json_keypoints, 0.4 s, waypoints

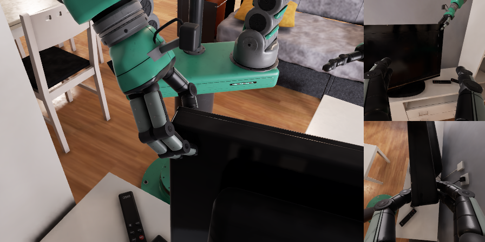R 733 -193 551, 37 43 -82, 84 -53 10, 29, tips 0 -23 144, 12 24 146, -12 24 146. L 526 248 468, 66 -75 -7, -75 -65 -10, 126, tips 0 75 145, 12 -74 147, -12 -74 147. Camera 1010 -259 832, -73 15 -67, 18 98 2
{"right": {"points": [688.1, -244.9, 649.7, 711.9, -179.5, 548.9, 753.5, -205.9, 553.7], "thumb": [0.0, -22.6, 143.9], "index": [11.5, 24.1, 145.5], "middle": [-11.5, 24.0, 145.6]}, "left": {"points": [446.9, 337.2, 476.8, 471.4, 199.8, 461.2, 581.0, 295.4, 475.5], "thumb": [0.0, 75.2, 145.4], "index": [11.5, -74.1, 146.5], "middle": [-11.5, -74.1, 146.5]}}

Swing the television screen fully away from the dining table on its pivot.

{"right": {"points": [674.9, -230.8, 647.7, 707.7, -170.9, 547.6, 735.8, -190.5, 551.0], "thumb": [0.0, -13.5, 141.9], "index": [11.5, 16.2, 143.7], "middle": [-11.5, 16.1, 143.8]}, "left": {"points": [446.9, 337.3, 476.7, 471.5, 199.8, 461.2, 581.0, 295.5, 475.4]}}
